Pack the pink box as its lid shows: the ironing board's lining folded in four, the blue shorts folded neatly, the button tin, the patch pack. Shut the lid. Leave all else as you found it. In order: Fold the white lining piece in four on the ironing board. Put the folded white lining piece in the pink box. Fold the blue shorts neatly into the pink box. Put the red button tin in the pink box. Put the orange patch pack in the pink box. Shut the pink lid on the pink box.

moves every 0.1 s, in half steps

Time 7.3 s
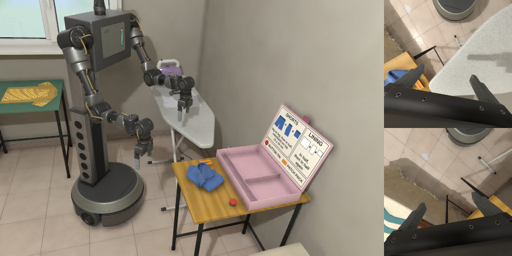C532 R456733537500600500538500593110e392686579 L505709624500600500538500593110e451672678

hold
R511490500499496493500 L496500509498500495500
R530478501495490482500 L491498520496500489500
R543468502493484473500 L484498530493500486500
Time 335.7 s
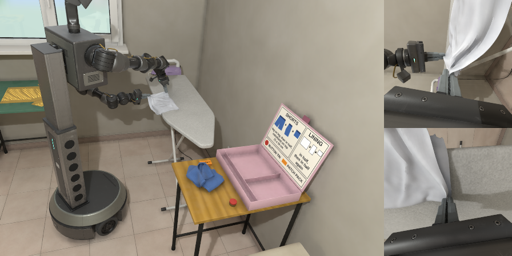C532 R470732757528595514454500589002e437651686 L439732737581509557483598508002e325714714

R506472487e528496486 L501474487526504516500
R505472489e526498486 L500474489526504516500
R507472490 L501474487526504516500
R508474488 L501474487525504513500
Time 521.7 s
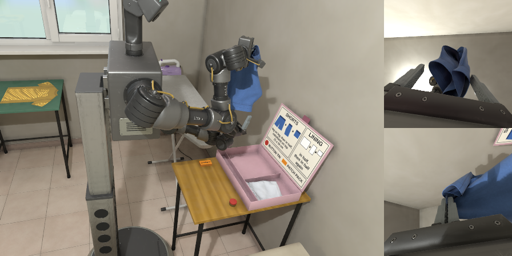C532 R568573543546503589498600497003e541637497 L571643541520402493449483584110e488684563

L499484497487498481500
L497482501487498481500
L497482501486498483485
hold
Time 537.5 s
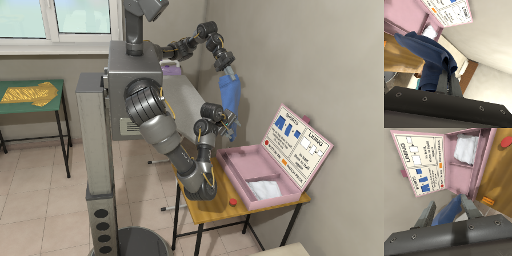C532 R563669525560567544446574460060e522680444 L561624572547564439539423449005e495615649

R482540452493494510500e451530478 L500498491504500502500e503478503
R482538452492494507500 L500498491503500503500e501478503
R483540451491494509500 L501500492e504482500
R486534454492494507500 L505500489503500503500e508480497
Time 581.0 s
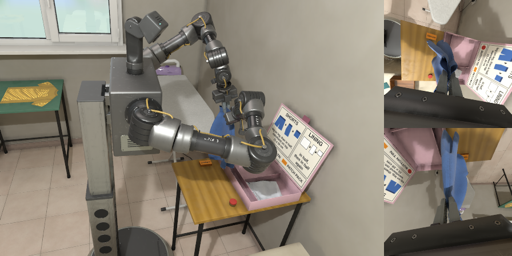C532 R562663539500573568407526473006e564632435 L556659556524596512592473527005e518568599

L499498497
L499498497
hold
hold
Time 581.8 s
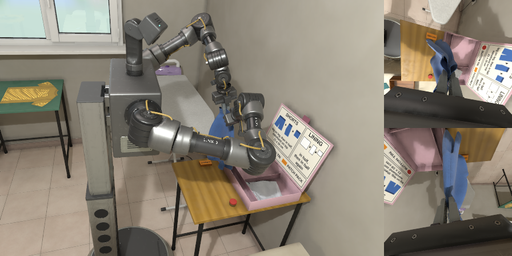C532 R561666539500573569407526473006e564635434 L556662555524596513592473527005e518570598

R502550501e498550499 L500550500e503548499
R502550501e499550497 L502552501e504548500
R500544500e499544497 L500544500e502542501
R498528499e501532498 L498528499e496532500
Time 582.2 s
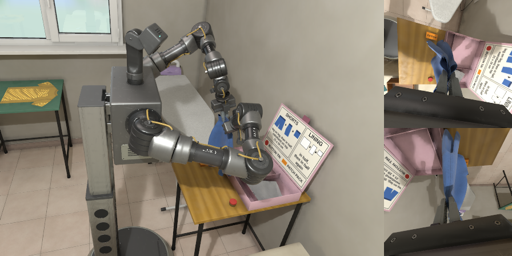C532 R562676539500573569407525473006e564645434 L556672555524596513592473527005e519580598

Re502518501 Le494520499
hold
hold
R500502500
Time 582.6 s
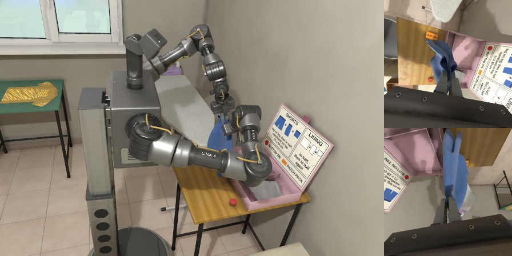C532 R561677539500573569407526473006e564647435 L556673555524596513592473527005e518582598

hold
L502502501
R513508506502500496500 L515508507502500496500
R533518515504500491500 L532516517504500491500
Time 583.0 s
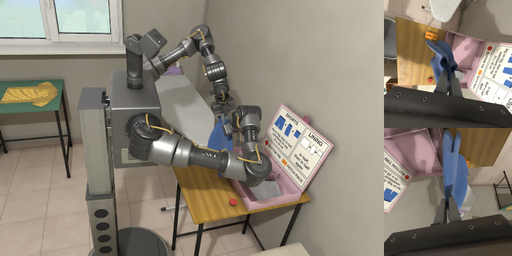C532 R563678539501573569408527473006e564648435 L557674556525596513592472527005e518583598

R547524522504500486500 L546522521504500486500
R551524523505502485500 L549524522505500485500
R549524522505502485500 L549524522505500485500
R547522522505500485500 L547522523505502485500
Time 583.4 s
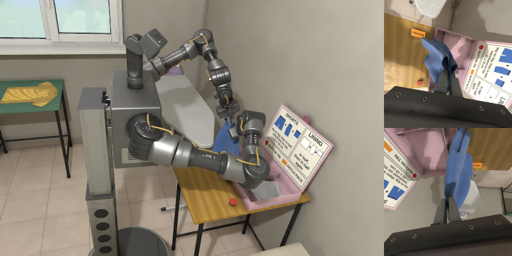C532 R573684544508570571411537474006e564652437 L567680561534592516589462526005e521588599

R547522522505500485500 L546522521505502485500e511520500
R549524522505502485500 L547522522505500485500e512520499
R547528522505502485500 L547528522505500485500e513526500
R546534521507502485500 L544536520505502485500
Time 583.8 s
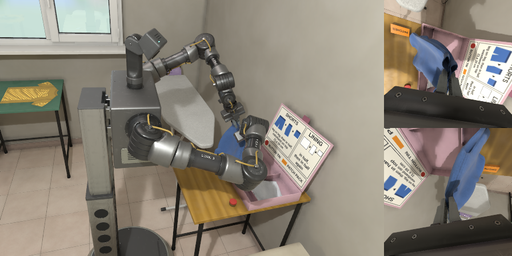C532 R583689549516567573415547475006e563656439 L577685565544588519585452524005e524593599

R544540520507502485500 L541542521505502485500
R544538520505502485500 L540540518504500486500
R544540520505500485500 L541540521504500486500
R542540519504500486500 L542540519505500485500
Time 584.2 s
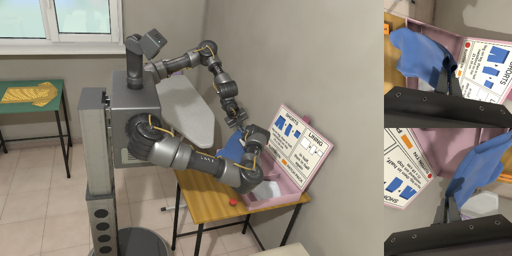C532 R593697553523562575420556477006e561663441 L586693569552582521580444522005e527602599

R541540521506502487500 L541540521505502485500
R544538520506502487500 L539540520505502485500e512536497
R529530513503502488500 L528528515e508524497
R513510506
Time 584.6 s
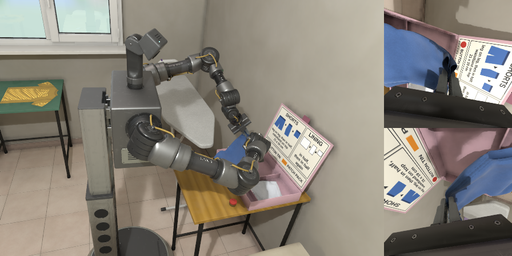C532 R601705557528558577426564480006e559668445 L594702573560577523574436520005e530609599

R500500500 L500500500501500498500
hold
hold
hold
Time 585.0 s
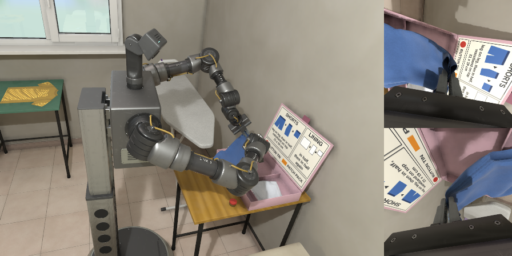C532 R601705557529557577426564480006e559668445 L594702573561576523574435519005e530610599

L502500501
L501500503
R499498502
hold
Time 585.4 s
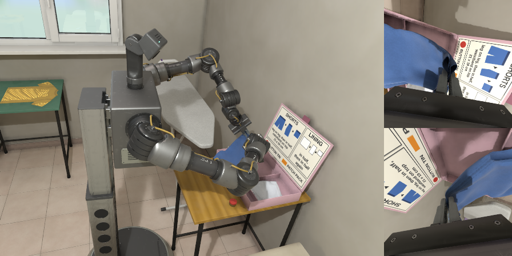C532 R601706557529557577426564480006e559668445 L595702573560576523574436519005e530610599

hold
hold
R501500498
R501508498e501502498 L501508498e500510500
R500524500e503518499 L500522500e500524500
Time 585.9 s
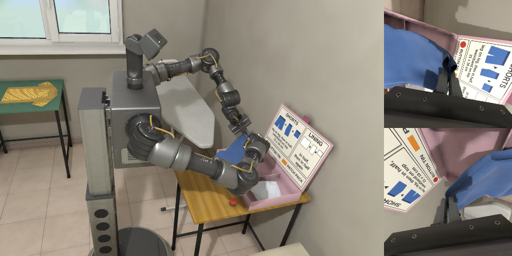C532 R601706557529557577426564480006e559668445 L595703573560576523574436519005e530610599

R500538500e501536498 L500538500e500538500
R500544500e500544500 L500544500e500544500
R500536500e500538500 L502536501e500538500
R498522499e500526500 L500522500e500524500
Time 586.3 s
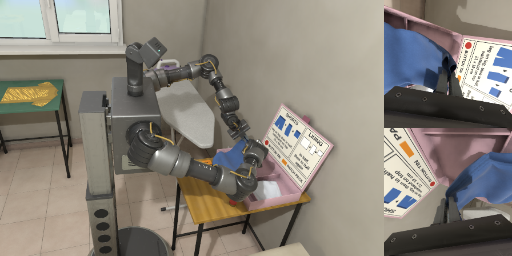C532 R602715557529557577426564480006e559676445 L595711573560576523574436519005e530619599

hold
hold
hold
hold
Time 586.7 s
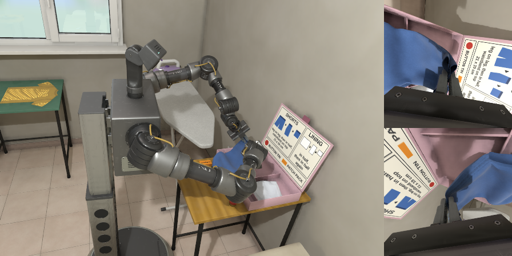C532 R601715557529557577426564480006e559677445 L595712573560576523574436519005e530620599

hold
R516504507502500496500 L516504507502502495500e500516511
R535508514502502495500 L535506516502502490500e502536521
R543510517503504493500 L544510520502502490500
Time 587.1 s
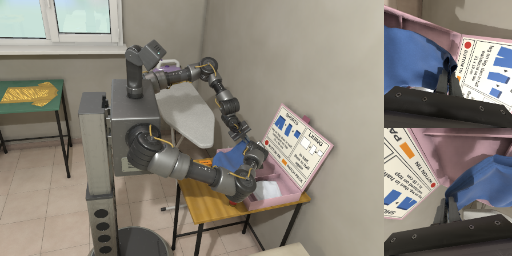C532 R605716558531556577427566481006e559678447 L598712574563574523572433518005e530623601

R544508520502504490500 L546510521502504490500
R543510517502504490500 L543510517503504488500
R541506516504504491500 L539506516503504488500e500530513
R534504513 L535504514503504493500e499534517
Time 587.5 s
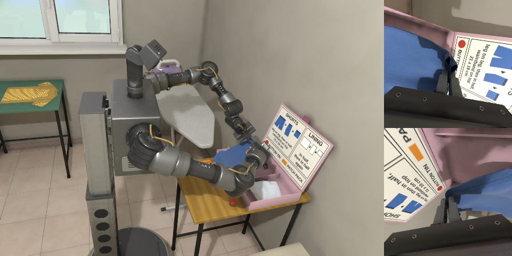C532 R614718562536552577431571484006e559678454 L607715578568569523568428515005e531629604

R528504511502502496500 L532504512501502494500
R526502510500504496500 L527504512500502496500
R526502510500504496500 L526504510502502496500
R526502510502502496500 L526502510502502495500
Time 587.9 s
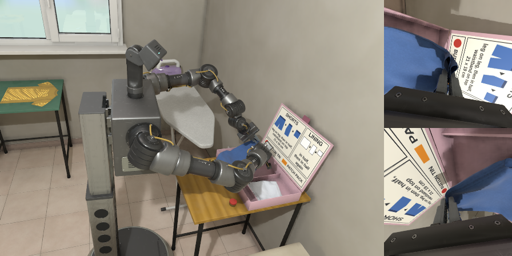C532 R620719564539551577433573486006e558677459 L614716581571567522566426513005e531633605

R526504510502502496500 L526502510
R526504510502502496500 L528502511500502496500
R526502510500502496500 L526502510500504496500
R526502510500502496500 L526504510502504496500e497522507
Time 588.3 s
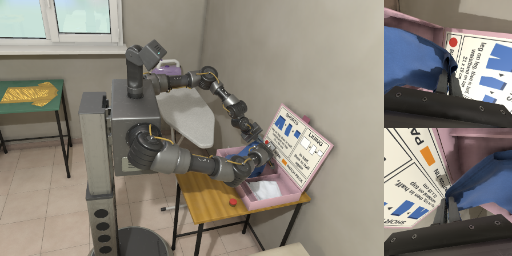C532 R626720566541549577435575487006e557676466 L620716583573565521564424512005e531636605

R524502509502502496500 L524502511502502496500e501526507
R515502505 L515502507e498516504
R504500502501502498500 Le500504500
hold
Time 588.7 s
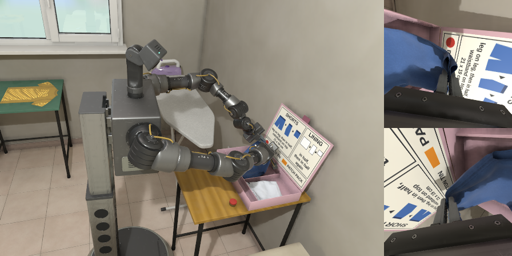C532 R630720568543548577436576488006e556675470 L623717585574564521563423511005e531639605

R499500497
hold
hold
hold
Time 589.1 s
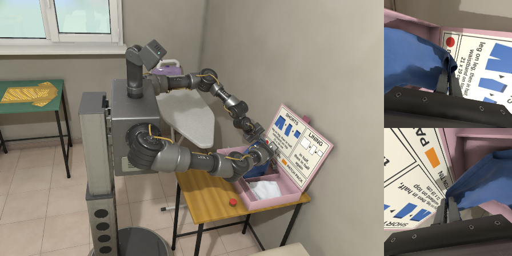C532 R629720568543547577436576489006e556675470 L623717584574564521563423511005e531639605

L500498500
hold
L500496500501502498500
R500494500502502501500 L502494501503504499500
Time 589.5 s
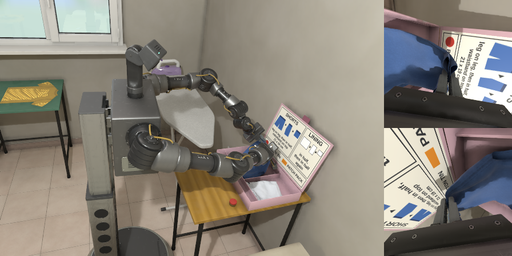C532 R629720568543547577436576489006e556675470 L623717584575563521563423510005e531639606

R501492503504504502500 L504490502504504500500
R501490503506506501500 L504486502506504501500
R499490502506506501500 L504486502506506501500
R500490500506506501500 L504486502506506501500
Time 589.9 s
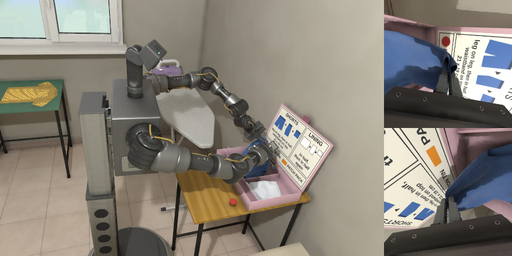C532 R630718568546545577435576495006e556676469 L624714585575563520564423505005e531637605

R499490502508506501500 L504486502506506501500
R499490502506506501500 L504486502506506501500
R501490503506506501500 L504486502506506501500
R501490503506506501500 L504486502506506501500
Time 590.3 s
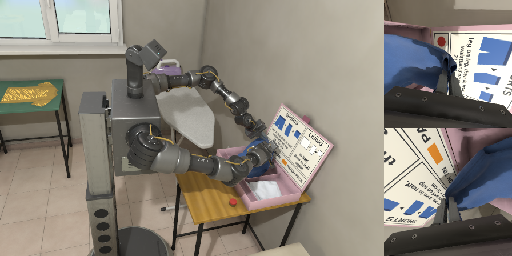C532 R630716569549541577435576501006e556678467 L625711585575563520564423498005e531635605

R499492502506506501500 L504486502506506501500
R499490502506506501500 L504486502506506501500
R499490502506504501500 L504488502506504501500
R500494500504502502500 L502492501504502500500
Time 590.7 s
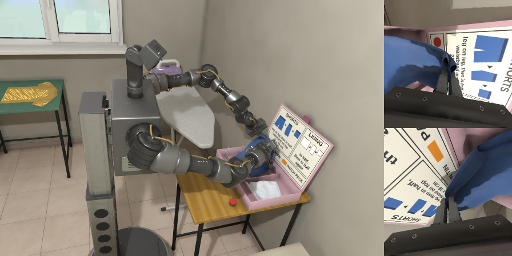C532 R630715569552539577434575507006e556680466 L626709585576562520565424493005e531633605

R500498500
hold
hold
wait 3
R498498499
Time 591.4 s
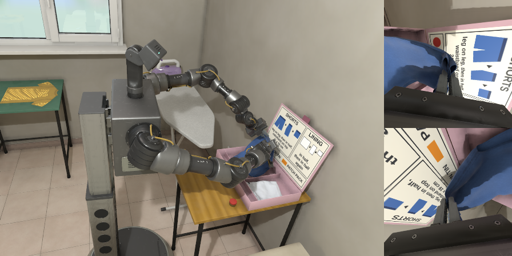C532 R630714569552539577434575507006e556680467 L626709585576562520564424493005e531633605

hold
hold
R498502499 L500500500
R495512498497496501500 L495512498497496501500
R494522495496492500500 L487524494496492500500
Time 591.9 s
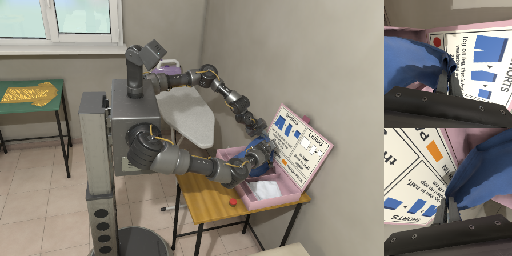C532 R629715569551539577434575506006e555680466 L626710585575563520565424494005e531634605

R492526494493490501500 L485530493496490500500
R492526494495490502500 L485530493495490502500
R489526495495490502500 L485530495495490502500
R489528495493490501500 L485528493495490502500
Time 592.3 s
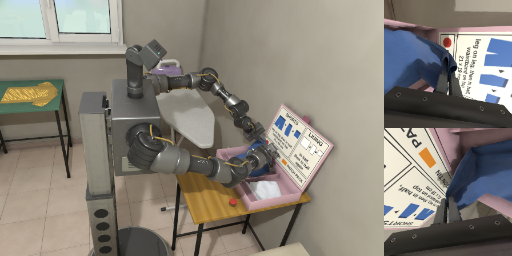C532 R628721568545543579433574498006e555680467 L623716584573564523566425502005e531638604

R489526495493490501500 L485532493495490502500
R490526493495490502500 L485530493493490501500
R485528493494490504500 L480530491495492502500
R484528493494490504500 L477530492494492504500
